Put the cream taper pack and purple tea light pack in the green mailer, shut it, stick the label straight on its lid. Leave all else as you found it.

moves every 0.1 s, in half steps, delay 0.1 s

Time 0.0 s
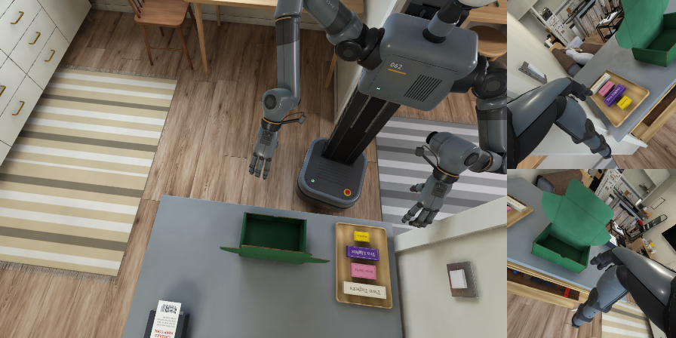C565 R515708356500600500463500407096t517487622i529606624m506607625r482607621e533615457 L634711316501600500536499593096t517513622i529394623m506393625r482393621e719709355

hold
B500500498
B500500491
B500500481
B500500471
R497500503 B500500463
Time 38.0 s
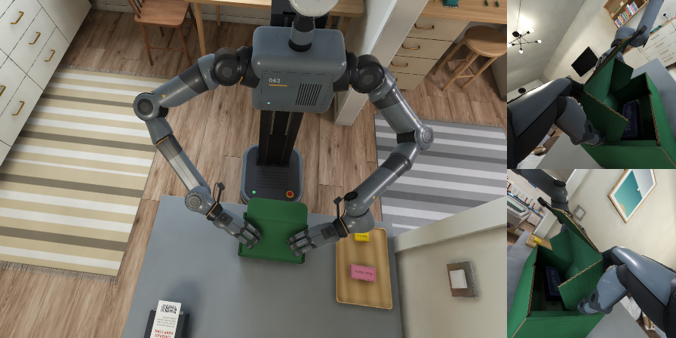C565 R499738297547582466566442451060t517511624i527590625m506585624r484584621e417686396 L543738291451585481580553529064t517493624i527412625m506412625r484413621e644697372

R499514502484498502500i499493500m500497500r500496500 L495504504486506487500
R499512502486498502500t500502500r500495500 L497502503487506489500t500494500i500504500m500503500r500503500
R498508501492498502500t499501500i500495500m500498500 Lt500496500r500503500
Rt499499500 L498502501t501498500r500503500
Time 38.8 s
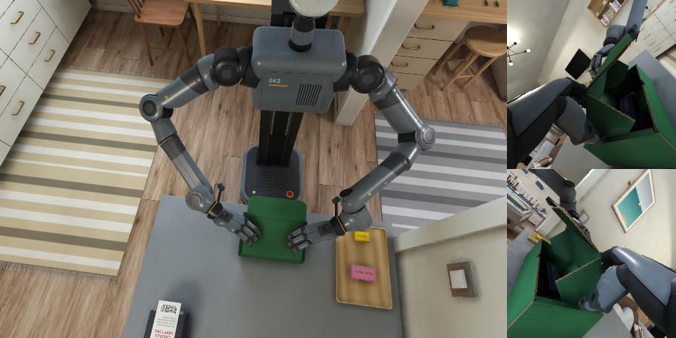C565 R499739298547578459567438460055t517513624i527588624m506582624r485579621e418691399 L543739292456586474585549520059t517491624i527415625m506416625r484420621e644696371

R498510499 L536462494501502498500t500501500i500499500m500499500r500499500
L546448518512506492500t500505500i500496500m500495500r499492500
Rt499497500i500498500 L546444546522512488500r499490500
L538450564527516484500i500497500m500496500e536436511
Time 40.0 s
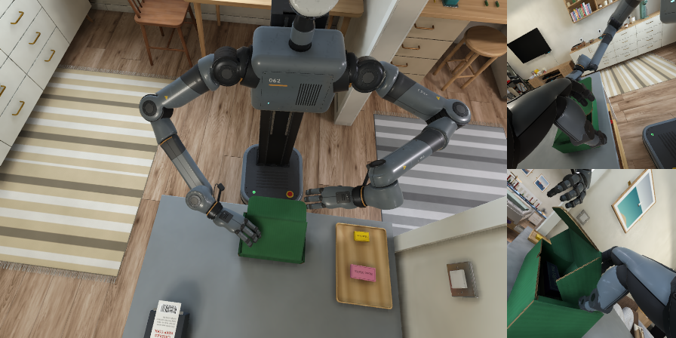C565 R499740298547578459568438460055t517514623i527589624m506583624r485579621e418691399 L558714329486594531599512509068t517496624i527411625m506411625r484410621e654672371

L410512535531516483500e434530416
L399516532529514484500
L400518529525514485500
L419516524520512488500
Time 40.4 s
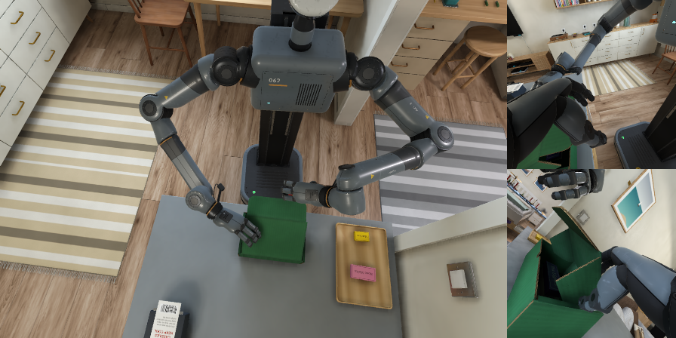C565 R499740298547578459568438460055t518514623i527589624m506583624r485579621e418691399 L538717337502585552600498498068t517496624i527411625m506411625r484410621e637680353

L444510515514508492500
L471506508
hold
hold
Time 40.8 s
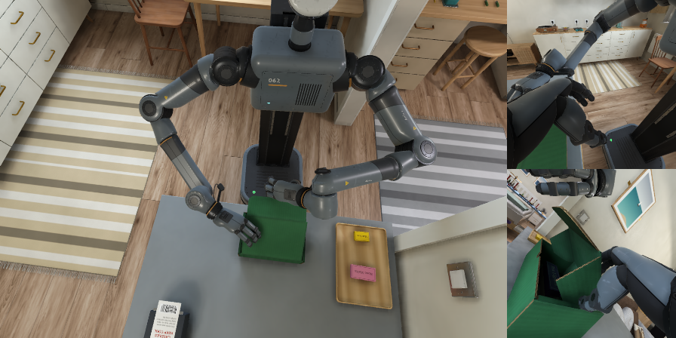C565 R499740298547578459567438460055t518514623i527589624m506583624r485579621e418691399 L530718340508582557600495494068t517496624i527411625m506411625r484410621e629682349

hold
L499500498
hold
L499500496
hold
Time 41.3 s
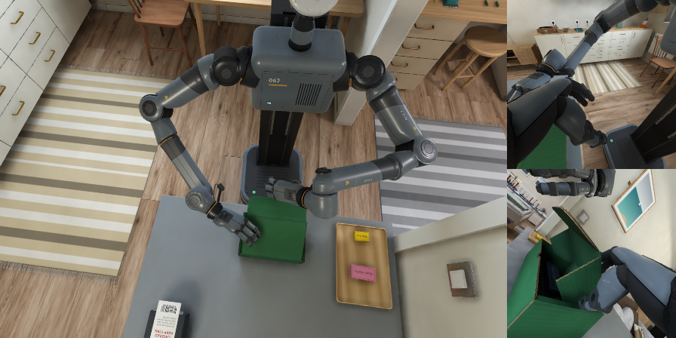C565 R499740298547578459568438460055t518514623i527589624m506583624r485579621e418691399 L530718339507582557600495494068t517496624i527411625m506411625r484410621e629682349

hold
hold
L499516490496500501500
L498532484490500501500
L498540486486500502500
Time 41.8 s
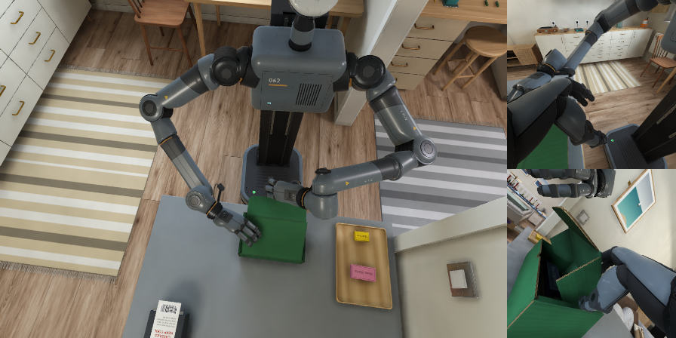C565 R499740298547578459568438460055t518514623i527589624m506583624r485579621e418691399 L530720338507583555600495494068t517496624i527411625m506411625r484410621e629683349

L498542492482500503500
L500544492478500502500
L499544488476498502500
L498542484474498503500e513502509
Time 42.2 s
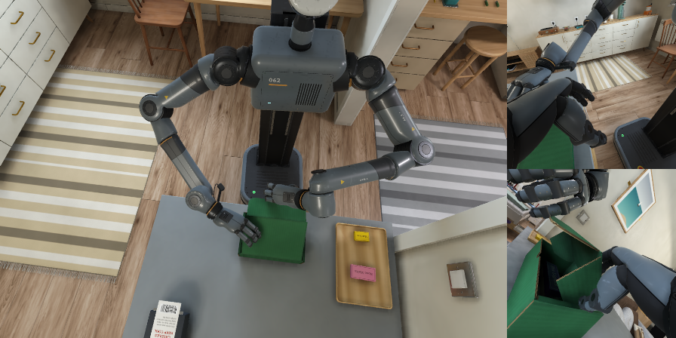C565 R499740298547578459567438460055t517514623i527589624m506583624r485579621e419691399 L530730337506590543600496494068t517496624i527411625m506411625r484411621e631685351

L499540480472498504500
L498538476472498504500
L497536474472498504500r500498500
L496530472470498504500
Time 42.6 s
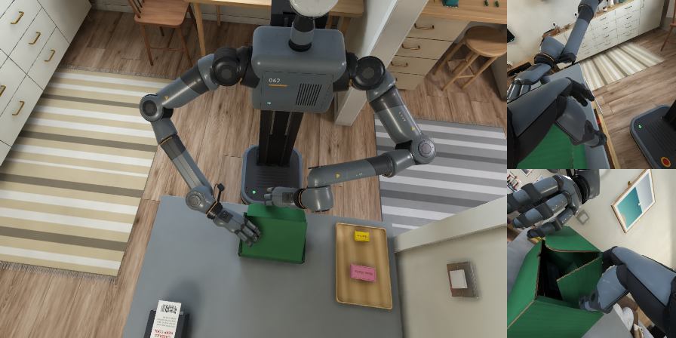C565 R499740298547578459567438460055t517514623i527589624m506583624r485579621e418691399 L529739333503597524600498495068t517496624i527411625m506411625r484412621e633687353

L498528471470498504500
L498522469474498503500r500498500
L495516468478498504500r500498499
L496508476486498502500
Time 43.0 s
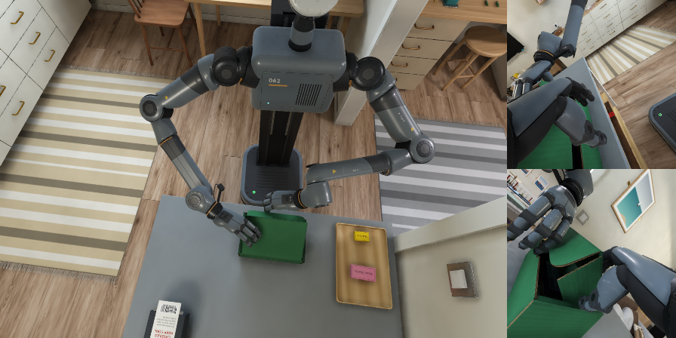C565 R499740297547578458567438459056t518514623i528590624m506583624r485579621e418691399 L528744327501600504600499495068t517496624i527411625m506411625r484411621e634689355

L499500488494498502500
Lr500497500
hold
Rt499498500i500497500
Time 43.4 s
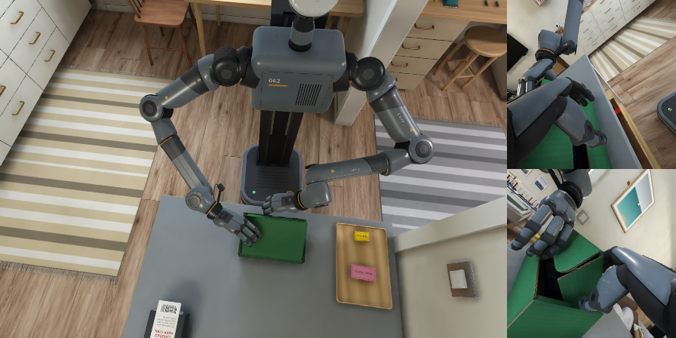C565 R499740297547578458567438459056t518514623i528590624m506583624r485579621e418691399 L528745325500600500600500495068t517496624i527411625m506411625r484410621e634689355

R502512501503494510500t500499500i500499500
R504514501507488519500i500501500r500501500 Lr500499500
R506514500511486524500t500498500m500502500r500502500
R506512500511486526500t500496500i500501500m500503500r500503500
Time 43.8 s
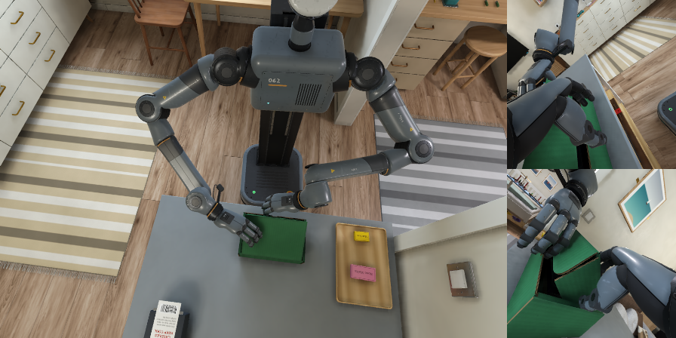C565 R499740298541584465576447462056t518516623i528593624m506583624r484580621e417683392 L528745325500600500600500495068t517496624i527411625m506411625r483409621e634689355

R507512502513488525500t500494500i500501500m500503500r500503500
R507512502513488525500t499489500i500503500m500505500r499506500
R505512503514488527500t499486500i500501501r499508500 Lr500501500
R505510505515486531500t499485500i500499502 L500498500
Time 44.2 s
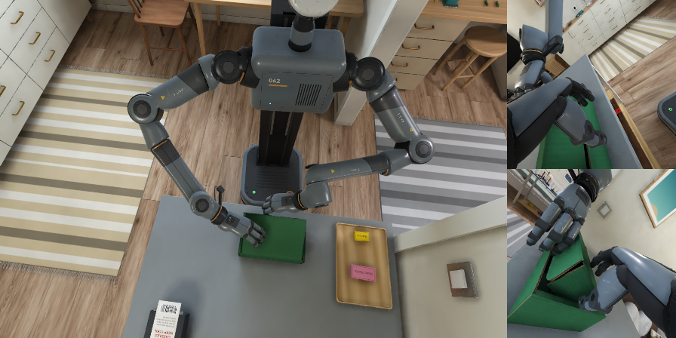C565 R500741298528593475587464465063t518513623i528598623m506588624r484587621e419670381 L528745325500600500600500495068t517496624i527411625m506411625r484410621e634689355

R504512505516484535500t498484500i500496502 L502496506
R504514505516484537500t498485499i499495502 L503494512
R508512506518484536500t500499500i499493502m500501501 L508488514r500499500
R508512506519484538500t500505500i499493501 L512480520
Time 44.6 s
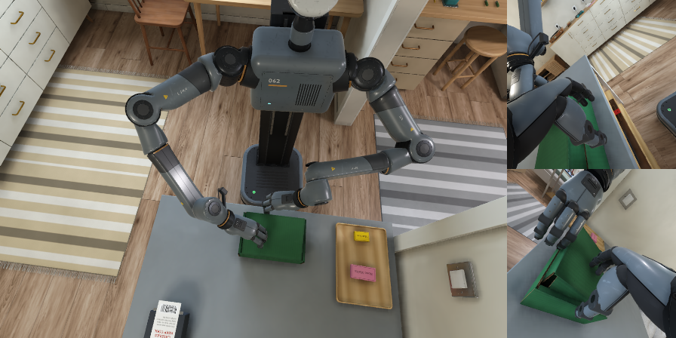C565 R501743299507599488596490473079t516498623i528597625m506589624r484590621e426655368 L529744327500600500600500496068t517496624i527411625m506411625r484411621e635688356

R505508503516486537500i499493500 L516476521
R502506501513490532500t500504500 L519474516
R500504500507496519500 L510484508
hold
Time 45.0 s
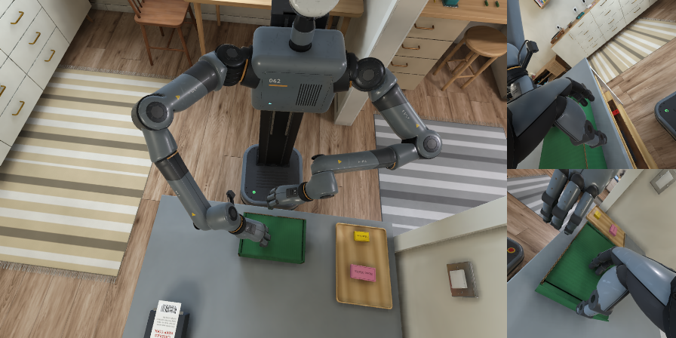C565 R501743299487599497597512480071t517504623i528593625m506590625r484590621e436645359 L532739331500600500600500496068t517496624i527411625m506411625r484410621e639686358

L498500499
R497508503501498502500
R494504502t500503500i500495500m500497500r500498500 L504500499t500498500i500502500m500503500r500503500
R488482501501500502500t500509500i499491500m500491500r501492500 L522498490t500493500i499508500m500508500r501508500
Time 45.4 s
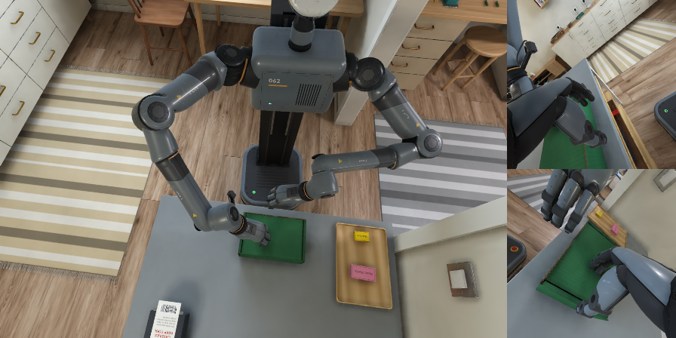C565 R501743299486599497597513480070t517504623i528593625m506590625r484590621e436645359 L532739331500600500600500496068t517495624i527411625m506411625r484411621e640686358

R476460496498504499500t500513500i499488500m500488500r501488500 L540494481t500489500i499511500m500512500r501512500
R462458483490514492500t500512500i499488500m500488500r501488500 L556492476t500490500i499511500m500512500r501512500
R451474474484522488500t500510500i499488500m500488500r501488500 L562492477t500490500i499512500m500512500r501512500
R448488469481526484500t500508500i499489500m500495500r500495500 L561492473t500491500i500505500m500505500r500505500
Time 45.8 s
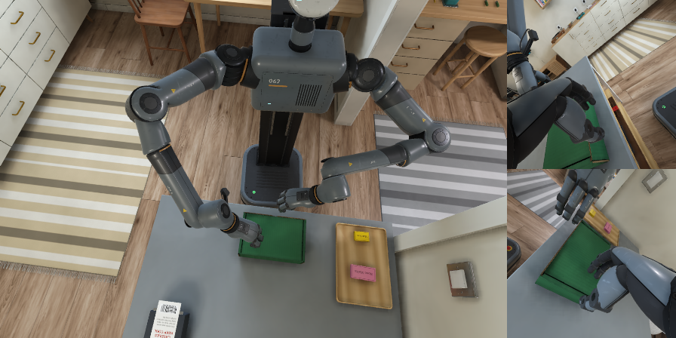C565 R493736296490599492595507471041t517518623i526577625m506575625r485575621e430643366 L543737326500600500600500496042t517484624i526425625m506426625r485425621e646680363

R447498467481528484500t500502500i500495500m500495500r500495500 L557494466t500492500i499506500m500505500r500505500
R450502468481528484500t500502500i500497500 L548496456t500498499i500504499
R452502468479528485500i500498500 L533496445t501489497i499511498m500507499
R452502469479528485500t501510498i499493499m500497499 L512498437t500499500i500501500m500501500r500501500e481498474
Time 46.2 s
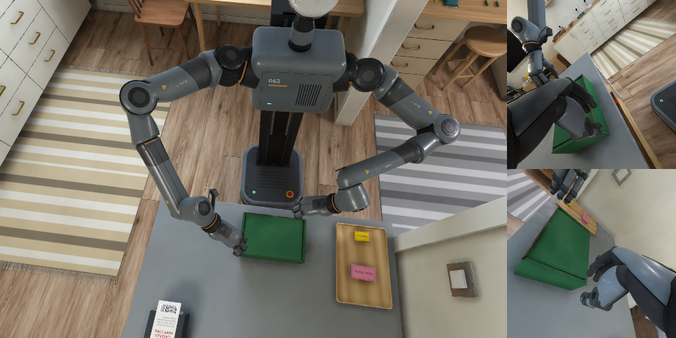C565 R482736288499598478587490451032t517522624i526571625m506570625r485570621e422649375 L554736316500600500600500496027t517476623i525433624m506431625r485430621e649677364

R453504471479526485500t500501500i500499500m500499500 L493500436t501491498i500504499m500502499
R453504471479526485500t500499500 L482500434t499503501i500496501m500498500
R453502471479528485500m500501500 L478500435
R457502470479528485500 L478502435
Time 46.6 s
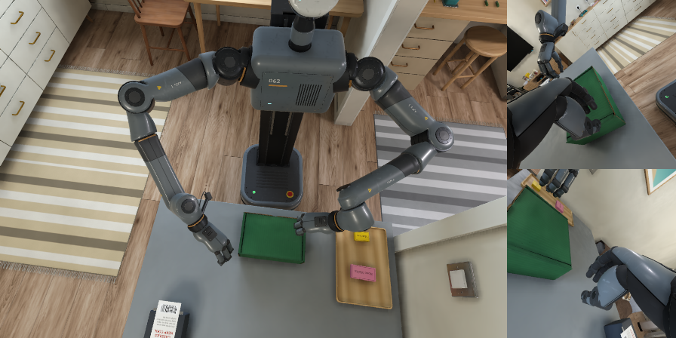C565 R472736282504593463573472438029t517524623i526569625m506570625r485570621e416662385 L551736302500600500600500496025t517473623i525432624m506432624r485430621e641679356

R459502472479526485500 L478502435
R459502472479526485500 L478502435
R457504470479528485500 L479500437
R457504470479528485500 L481500445
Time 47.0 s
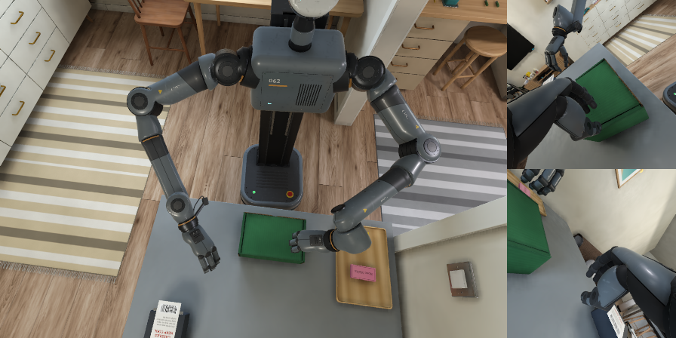C565 R463736275506586449555455430030t517523623i526570625m506570624r485570621e416682395 L546737287500600501600500496027t517475623i525431625m506431624r485430621e629681348

R457502470479528485500 L486502456
R457502470479528485500 L493502475
R459502470479526485500
R457502470479528485500 L502498499
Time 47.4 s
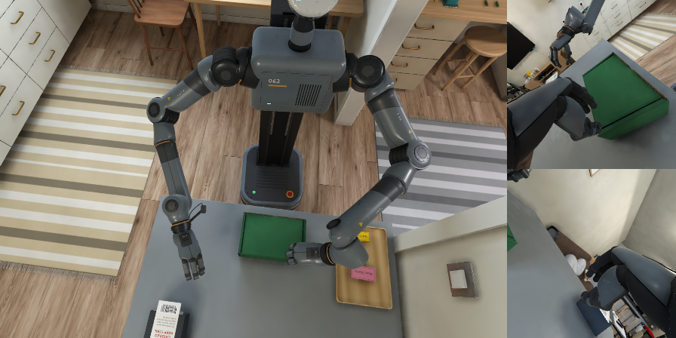C565 R453737268503577436534439428030t517523623i526570625m506570624r485570621e425704401 L544737281500600500600500496027t516475623i525431625m506431624r485430621e624681345

R456500468479528485500
R456502468479528485500
R454502467479528485500
R453502465479528485500
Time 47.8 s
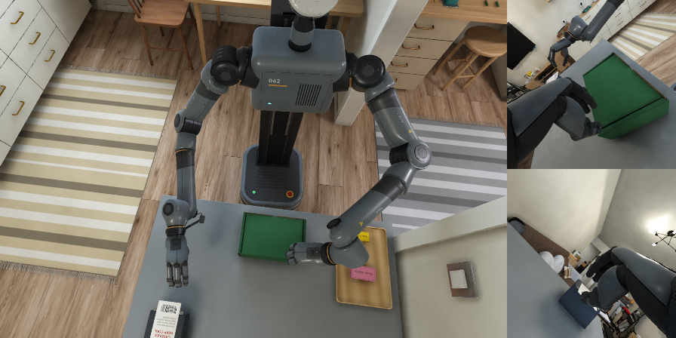C565 R442737261497567426511426433030t517523623i526570625m506570624r485570621e446722400 L544737281500600500600500496027t516475623i525431625m506431624r485430621e624681345

R458500466479526485500
R468502474484522488500
R478498479488516493500
R488496487493508496500
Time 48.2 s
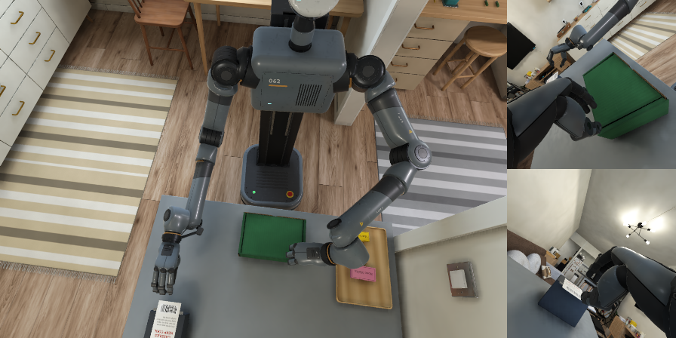C565 R434738255490558419494419442030t517523623i526570625m506570624r485570621e465726391 L544737281500600500600500496027t516475623i525431625m506431624r485430621e624681345

R496496495498504499500
hold
hold
hold
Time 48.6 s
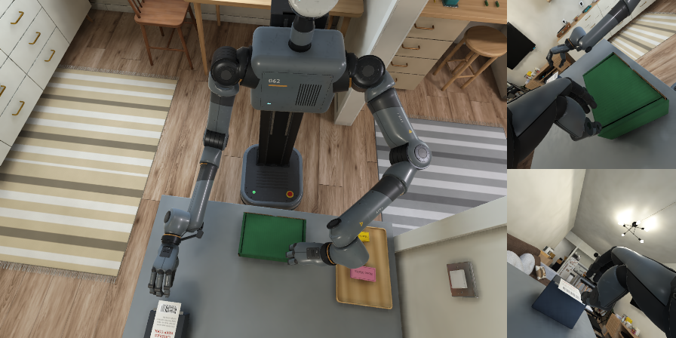C565 R433737254489557419493418443030t517523623i526570625m506570624r485570621e467726390 L544737281500600500600500496027t516475623i525431625m506431624r485430621e624681345

hold
R502498499
R502498499 L501500502
R502498499
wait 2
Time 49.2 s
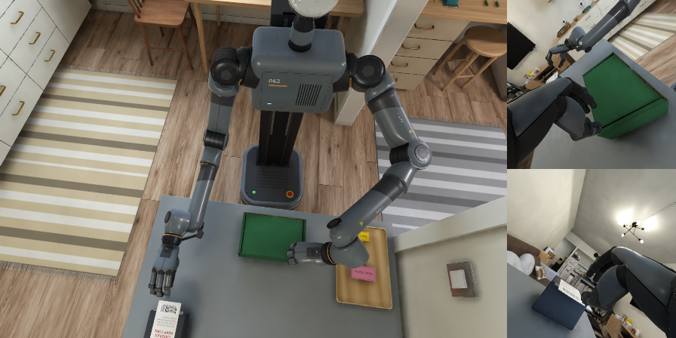C565 R434737254489557419493418443030t517523623i526570625m506570624r485570621e467726390 L544737281500600500600500496027t516475623i525431625m506431624r485430621e624681345

hold
R499518490
R500536477
R502544468
R503542464
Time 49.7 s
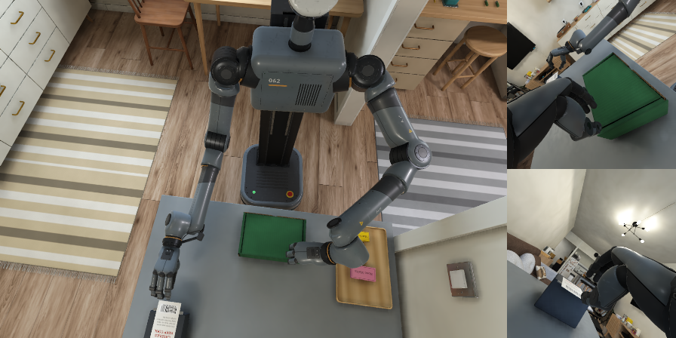C565 R434742251490557419493418443030t517523623i526570625m506570624r485570621e470724383 L544737282500600500600500496027t516475623i525431625m506431624r485430621e624681345

R501528465
R497512468
R496504470
R495500474
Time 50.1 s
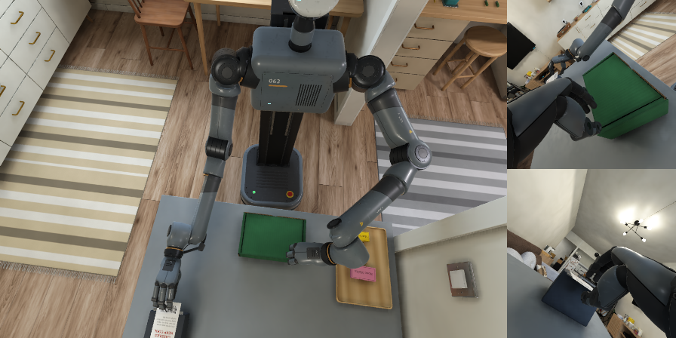C565 R434747243490557419493418443030t517523623i526570625m506570624r485570621e471718373 L544737281500600500600500496027t516475623i525431625m506431624r485430621e624681345

R498500484
hold
hold
hold
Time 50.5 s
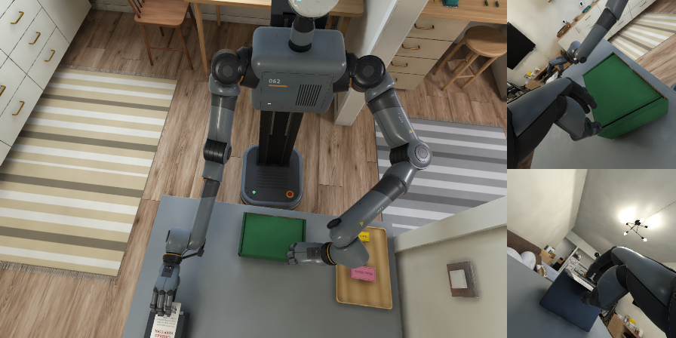C565 R434747240490557419493418443030t517523623i526570625m506570624r485570621e470716370 L544737281500600500600500496027t516475623i525431625m506431624r485430621e624681345

hold
hold
R498502501
hold
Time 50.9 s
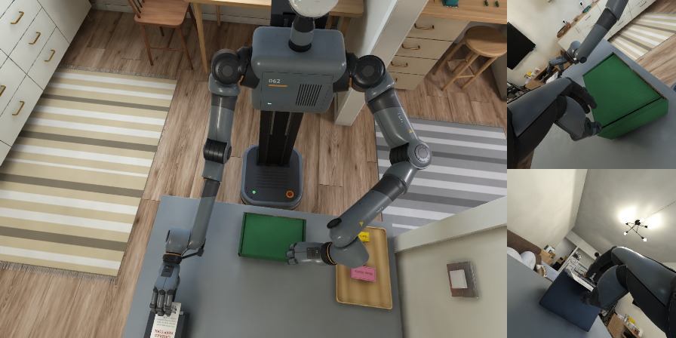C565 R434748240490558419493418443030t517523623i526570625m506570624r485570621e470716370 L544737281500600500600500496027t516475623i525431625m506431624r485430621e624681345

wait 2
Rt500504500i500495500m500495500r500495500
hold
Rt500504500i500495500m500495500r501494500
Rt500503500i500495500m500495500r501494500
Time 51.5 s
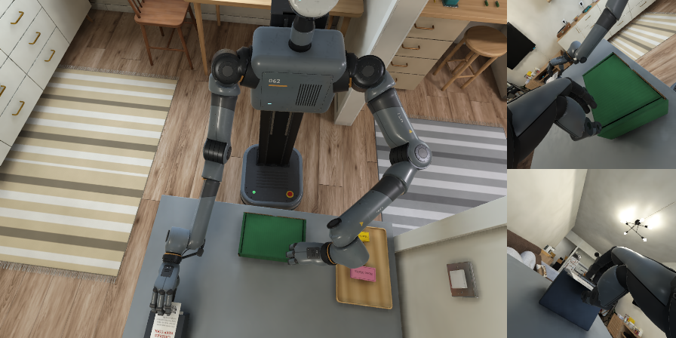C565 R433748240490557419493418443022t517526623i525565625m506566624r486566621e470715370 L544737281500600500600500496027t516475623i525431625m506431624r485430621e624681345

Rt500503500i500495500m500495500r501494500
Rt500503500i499495500m500495500r501494500
Rt500503500i499494500m500495500r501494500
Rt500503500i499494500m500495500r501494500
